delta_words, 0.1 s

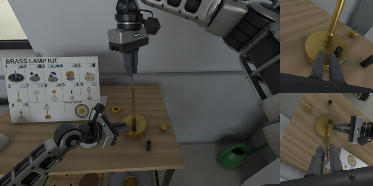R -26 163 343, 0 100 0, -62 0 -79, 14. L -63 401 312, 67 51 55, 63 0 -77, 12. Base. Head -24 36. Camera 1248, 0 59 81, 100 0 0

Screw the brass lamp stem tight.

R down 1 away 1 ccw 1 L left 1 down 10 near 1 tipnear 1 tipleft 1 B500500500
